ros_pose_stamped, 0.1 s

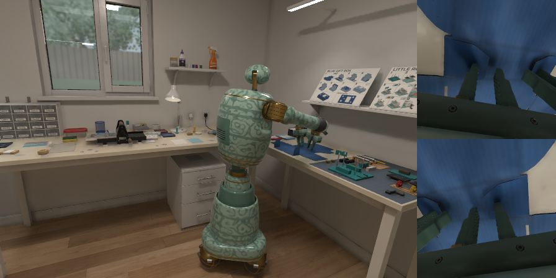R 601 -53 25, 2 24 -97, -3 -97 -24, 25. L 602 40 25, -1 -25 -97, -3 -97 25, 25. Base. Camera -796 -1230 501, 40 88 -26, 91 -40 4
right_pose: {position: {x: 0.6013, y: -0.0529, z: 0.0250}, orientation: {x: -0.993, y: 0.014, z: -0.008, w: 0.120}}
right_gripper: {position: 0.0254}
left_pose: {position: {x: 0.6019, y: 0.0398, z: 0.0251}, orientation: {x: 0.992, y: -0.014, z: -0.001, w: 0.127}}
left_gripper: {position: 0.0250}
base: {forward: 0.0000, left: 0.0000, turn_left: 0.000}

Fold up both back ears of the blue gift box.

right_pose: {position: {x: 0.6002, y: -0.0625, z: 0.0440}, orientation: {x: -0.988, y: 0.015, z: -0.004, w: 0.153}}
right_gripper: {position: 0.0253}
left_pose: {position: {x: 0.6027, y: 0.0499, z: 0.0452}, orientation: {x: 0.988, y: -0.013, z: -0.005, w: 0.153}}
base: {forward: 0.0000, left: -0.0002, turn_left: -0.001}
